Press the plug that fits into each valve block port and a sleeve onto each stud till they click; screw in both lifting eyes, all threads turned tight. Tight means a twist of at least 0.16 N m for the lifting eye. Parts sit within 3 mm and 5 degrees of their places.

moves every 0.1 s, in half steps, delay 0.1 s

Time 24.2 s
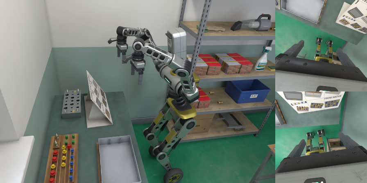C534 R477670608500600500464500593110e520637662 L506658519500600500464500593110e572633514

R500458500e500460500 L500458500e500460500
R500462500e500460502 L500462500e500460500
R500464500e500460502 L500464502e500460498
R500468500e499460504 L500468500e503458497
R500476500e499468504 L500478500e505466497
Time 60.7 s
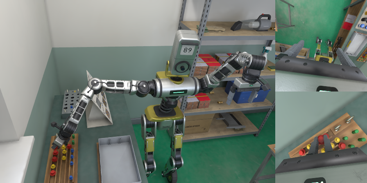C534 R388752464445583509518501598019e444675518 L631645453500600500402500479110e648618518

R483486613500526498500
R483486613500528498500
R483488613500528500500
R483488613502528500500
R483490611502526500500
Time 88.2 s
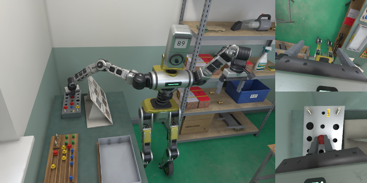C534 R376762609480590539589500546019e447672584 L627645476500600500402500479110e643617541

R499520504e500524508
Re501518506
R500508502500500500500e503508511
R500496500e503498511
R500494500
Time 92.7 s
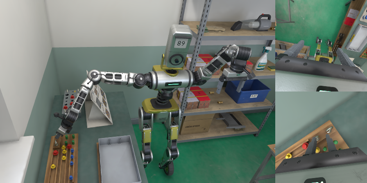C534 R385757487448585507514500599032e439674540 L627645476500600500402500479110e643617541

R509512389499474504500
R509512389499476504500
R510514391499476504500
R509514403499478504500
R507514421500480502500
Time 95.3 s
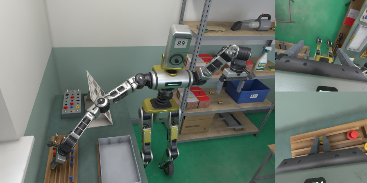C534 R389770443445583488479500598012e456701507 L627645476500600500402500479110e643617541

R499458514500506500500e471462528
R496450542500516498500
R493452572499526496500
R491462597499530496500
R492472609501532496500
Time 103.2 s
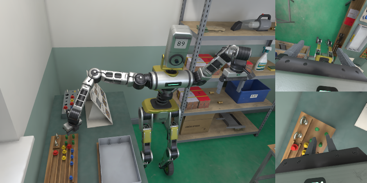C534 R403759497472594521560500580032e438674546 L627645476500600500402500479110e642618541

R526508393497480497500
R526508393496478499500
R526508395498478500500
R526510401499480498500
R524512411499482498500
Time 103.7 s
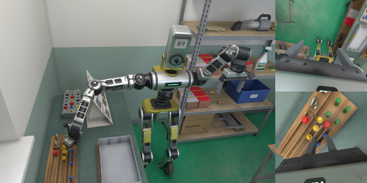C534 R410761468471595514543500590032e442685526 L626645476500600500402500479110e642618541

R518512426498484500500
R512514449500488500500
R508514469
R501510486498498501500
R499506496
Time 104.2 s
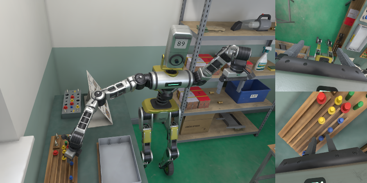C534 R415765450471595510531499595032e450693511 L627645476500600500402500479110e643618541

hold
hold
R500502500
hold
R500504500
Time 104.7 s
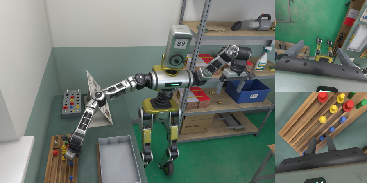C534 R415766450470595509531500595032e450693511 L627645476500600500402500479110e643618541

R502512500
R502520500e504502491
R502524500
R500518500500500500500
R500510502
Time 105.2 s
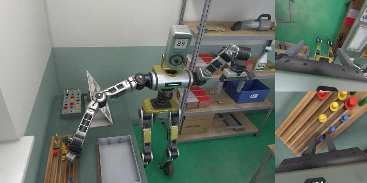C534 R415770450470595509531500595032e451694510 L627645476500600500402500479110e643618541

hold
hold
R500500500500500500468
hold
hold
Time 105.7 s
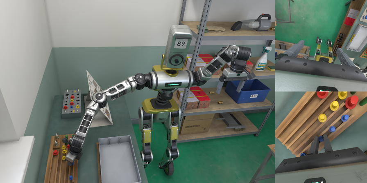C534 R415771450470595509531500595012e451694510 L627645476500600500402500479110e643618541

hold
R500494500
R500476500
R498460510500504500500
R494454540500516500500
R489458569500526500500
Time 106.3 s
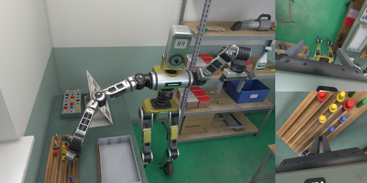C534 R415766451470595510532500595012e450692512 L627645476500600500402500479110e643618541

R484464593500532498500
R483472605500534498500
R483476611502536499500
R483480613502536499500
R481482613500536498500
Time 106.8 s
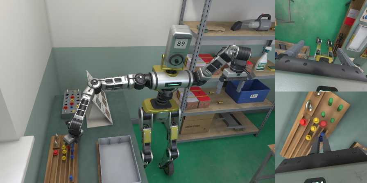C534 R411757472474595516555501584012e440681532 L626645476500600500402500479110e643618541

R483484613500536500500e493460581
R483484611500536500500e498468578
R484486609500536498500
R483488611502534499500
R483490611502534500500
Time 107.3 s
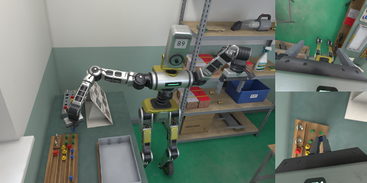C534 R406752506482595525582500558012e439671554 L626645476500600500402500479110e643618541

R481490611500534500500
R481490611500534498500e517482564
R484492609500536498500
R484496609500536500500
R484496609502534500500
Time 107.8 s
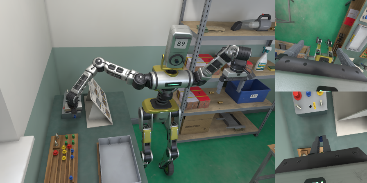C534 R401750536492595530596500528012e443664572 L627645476500600500402500479110e643618541

R484498609502534500500
R482500609500534500500
R482504609500534500500
R484508609500534500500
R485514603500534500500e511524531
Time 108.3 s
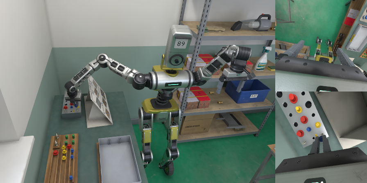C534 R396750566502595531600500495012e448662583 L627645476500600500402500479110e643618541

R487520587502530500500e506532524
R490524566502524500500e501530513
R492528541502516500500
R495526521500508500500
R498518508
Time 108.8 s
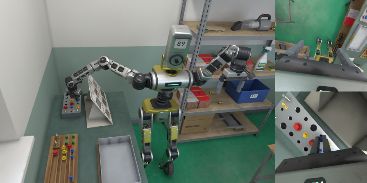C534 R393756587510595530596499470012e449670589 L627645476500600500402500479110e642618541

R500508500
hold
R500502500
hold
R500500500
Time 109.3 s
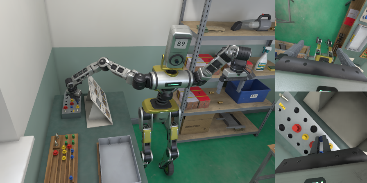C534 R393758588510595530595499469012e449672588 L627645476500600500402500479110e642618541

R500502498
R500510498500500502500
R500518500
R500520500
R500520500
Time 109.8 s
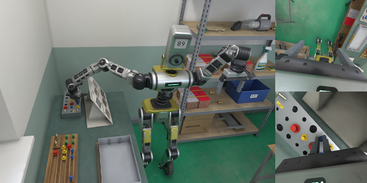C534 R393761588509595529595500469012e449673589 L627645476500600500402500479110e642618541

R500520502
R500516502
R500516502
R500514502
R500502500
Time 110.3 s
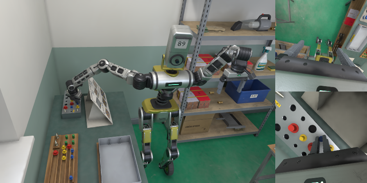C534 R393763588509595530595500469012e448675588 L627645476500600500402500479110e643618541

R500494500
R500492500
hold
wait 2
R500498500
hold
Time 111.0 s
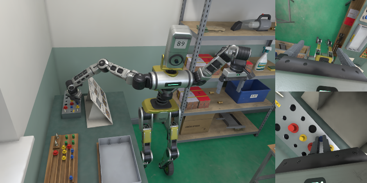C534 R393763588509595529595500469012e449674588 L626645476500600500402500479110e642618541

hold
hold
R500500500
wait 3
R500500500500500500520
hold
hold
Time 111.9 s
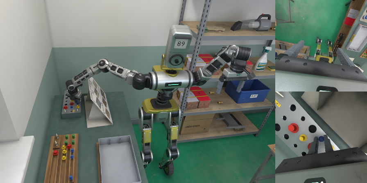C534 R393763588509595529595500470020e448675588 L627645476500600500402500479110e642618541

hold
R500498500
R500484500
R500468498500498500500
R500462475500482500500
R499466446500462500500
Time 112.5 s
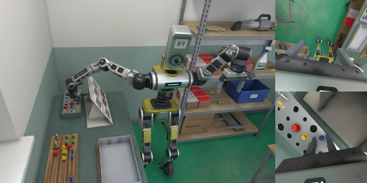C534 R393759588509595529595500470032e449672589 L626645476500600500402500479110e642618541

R498478423500446500500
R497488409500440500500
R497494401500438500500
R498498397500438500500
R498502397500438500500
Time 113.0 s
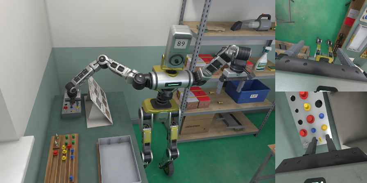C534 R393754567494595530598500519032e448665584 L627645476500600500402500479110e642618541

R498504399500438500500
R498506399500438500500
R500508397500438500500
R500508397500436500500
R500508397500436500500e486518466
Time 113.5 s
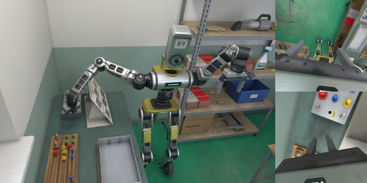C534 R392755536476595521566500575032e444665574 L627645476500600500402500479110e642618541

R500510397498438500500e484526463
R500510397500438500500
R501512395500438500500
R503514396500438500500
R502514398500438500500
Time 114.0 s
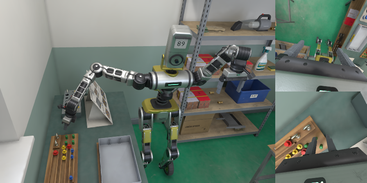C534 R393758508469595504512500599032e440671563 L627645476500600500402500479110e642618541

R504516398498438500500
R504518406498444500500
R503518418500452500500
R503520439500464500500
R501520461500478502500
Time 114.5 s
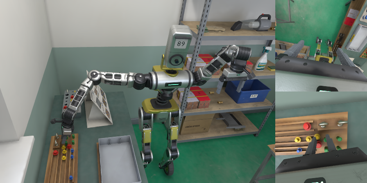C534 R394763482472595488461500592032e438677548 L627645476500600500402500479110e642618541

R500514482500490502500
R501510494500496500500
hold
hold
hold
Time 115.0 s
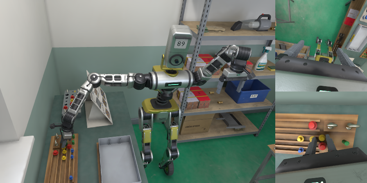C534 R394766479472595486454500589032e438679542 L627645476500600500402500479110e642618541

R501510502
R503520503
R502522500
R500520500
R500512500
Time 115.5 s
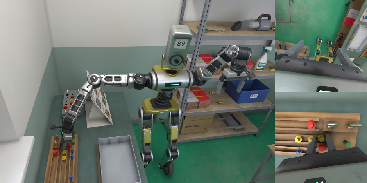C534 R394770479472595486455500589032e438680541 L627645476500600500402500479110e642618541

hold
R500500500
hold
R500500500498500500468
hold
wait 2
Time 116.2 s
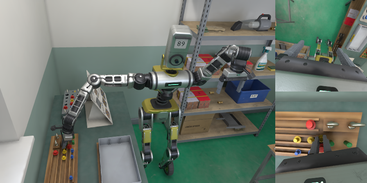C534 R394771479472595486455500589014e438680541 L627645476500600500402500479110e642618541

R500498498
R500482500
R499462504500502500500
R498444518502510500500
R491436537500518498500e496486549
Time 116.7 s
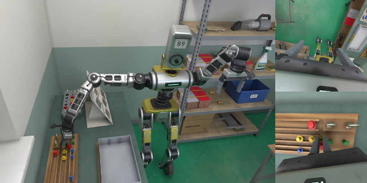C534 R394765480472595486456500590012e438679543 L626645476500600500402500479110e642618541

R484440564500524498500e500482566
R479452586500528498500e504478569
R477464595500528498500e508480570
R476474599500528498500e511478564
R475482603500528498500e514480561
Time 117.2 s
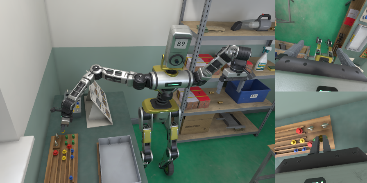C534 R390752498471595492476500597012e439673560 L627645476500600500402500479110e642618541

R475486603501528496500
R475490601501528496500
R475492603500528498500
R474496605500528498500
R475498603500528498500
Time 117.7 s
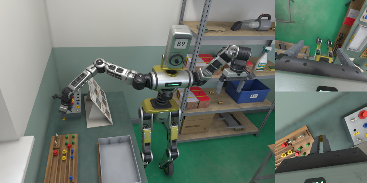C534 R382748529473596501505501600012e443669575 L627645476500600500402500479110e642618541

R475502603500528498500
R475504603500528498500
R475506603500526498500
R477510602500526498500
R477514603500528500500
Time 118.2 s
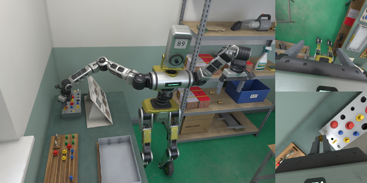C534 R375749557476597508531500595012e447669585 L627645476500600500402500479110e642618541

R476518599500528500500
R478520589500526498500
R483524572500522498500
R488526549500514500500
R493526529500508500500
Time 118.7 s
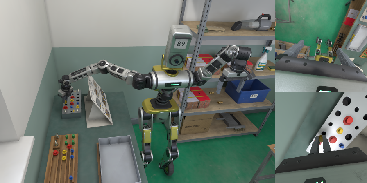C534 R370755581480597513552500585012e448677588 L626645476500600500402500479110e642618541

R497518514
R499510504
R500504500
hold
hold
R500504498
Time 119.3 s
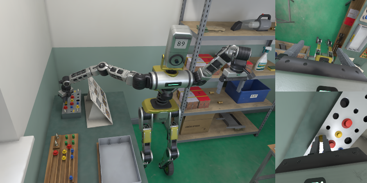C534 R369758584480597513554500584012e447681587 L627645476500600500402500479110e642618541

R500510498
R500510498
R500508498
R502512500
R500518500
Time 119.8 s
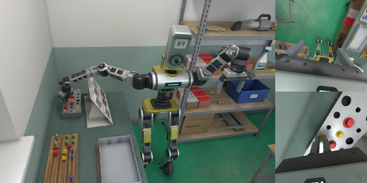C534 R369760583480597513554500584012e447682587 L626645476500600500402500479110e642618541

R500520502
R498520501
R498520501
hold
R500508502
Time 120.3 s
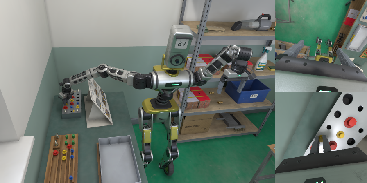C534 R369763583479597513554500584012e447684586 L627645476500600500402500479110e643618541

R500498502
R500496502
R500494502
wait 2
R500500500
hold
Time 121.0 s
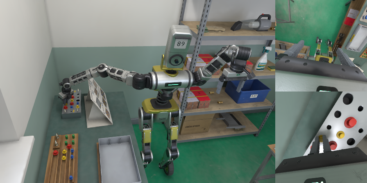C534 R369763583480597513554500584012e447684587 L626645476500600500402500479110e642618541

hold
hold
R500500500500500500520
hold
hold
hold
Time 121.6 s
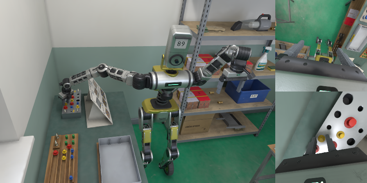C534 R369763583480597513554500584032e447684586 L626645476500600500402500479110e642618541

R500494500
R500478500
R504466491498504500500
R515468464497510495500
R524476436496514493500
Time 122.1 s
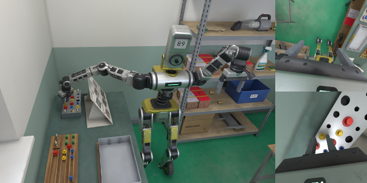C534 R370758581481597513556501583032e448681587 L627645476500600500402500479110e642618541

R530484411494518492500
R533490399492520490500
R536494395492520490500
R536498394492520492500
R536500394490520491500
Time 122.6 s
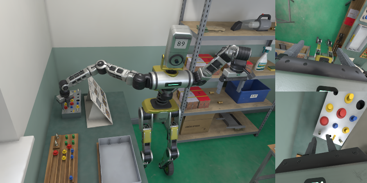C534 R379754556490599509570500572032e445675582 L626645476500600500402500479110e642618541

R536500395490520491500
R534502395490520491500
R534502393492518492500
R534502393489518493500
R534504395489520493500
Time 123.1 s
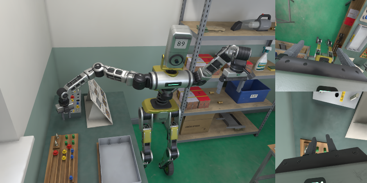C534 R389754527499600501582500558032e441675571 L626645476500600500402500479110e642618541

R534506395489520493500
R534506393489520493500
R534504393489520495500
R534504393489520495500
R534506395489520495500
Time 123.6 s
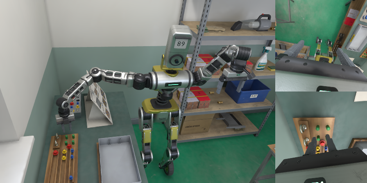C534 R398756497504600491591500541032e438677558 L626645476500600500402500479110e642618541

R532508395488520497500
R532508393488518497500
R532508393486518497500
R532508395488520497500
R532508395488520497500
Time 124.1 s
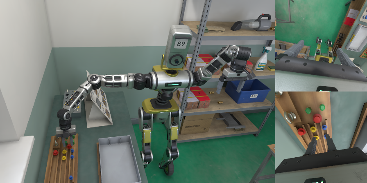C534 R407758468505598479597500523032e438681541 L627645476500600500402500479110e642618541

R532510395488520499500
R532512395488520499500
R532512395488520499500
R528512400487518501500
R526514412489516502500
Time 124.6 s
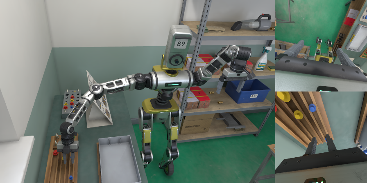C534 R415760442502595469600499506032e444686520 L626645476500600500402500479110e642618541

R519514429489514502500
R514516450494510501500
R508514469496506501500
R503512486
R499508498
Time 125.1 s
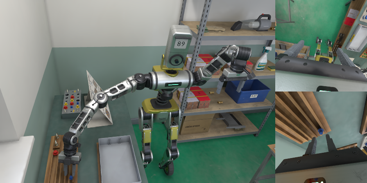C534 R421765424498593462600500494032e453692506 L627645476500600500402500479110e642618541

hold
R500500500
hold
hold
R502510500
R504520501
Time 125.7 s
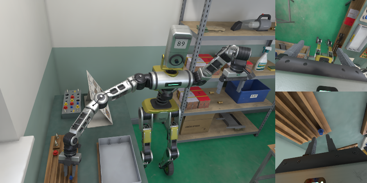C534 R420766424498592462600500494032e454692506 L627645476500600500402500479110e642618541

R504524501
R502522500
hold
R500504500
hold
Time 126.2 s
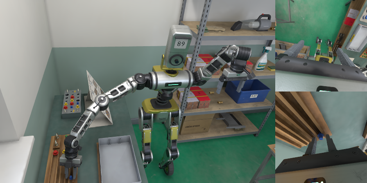C534 R421771424498592462600500494032e455695505 L627645476500600500402500479110e642618541

R500500500
R500500500502500500468
hold
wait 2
R500496500
R500482500e492482500
